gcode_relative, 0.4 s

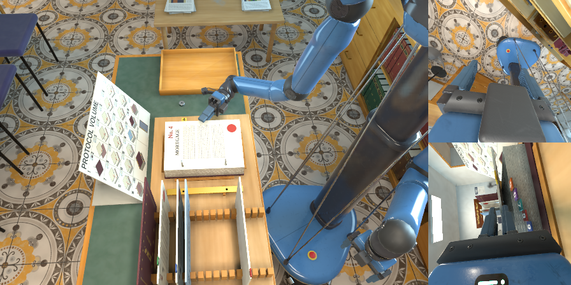R 403 -427 96, 89 44 -8, -4 -9 -99, 15. L 269 281 167, 0 0 -100, 0 -100 0, 94. Base. Camera 743 282 1105, -27 -49 -83, -88 48 1

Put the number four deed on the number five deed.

T1 G91 G1 X-11.1 Y-24.6 Z1.7 A0.0 B0.0 C0.0 S14.6
